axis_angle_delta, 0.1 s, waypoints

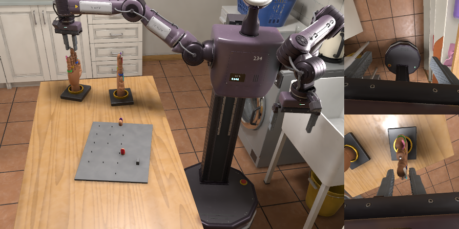R -67 -782 1130, 1 3 -100, -17 -99 -3, 28. L 538 60 1184, 0 0 -100, 0 -100 0, 110. Base. Camera 1379 -353 1829, -81 3 -59, 0 100 6

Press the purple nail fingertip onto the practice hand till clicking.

right position: 1.0 -0.2 3.2; rotation: 0.77 0.14 0.62 0.6
left position: 0.1 0.0 0.0; rotation: -0.89 -0.46 0.04 0.1
base: 0.0 0.0 0.0
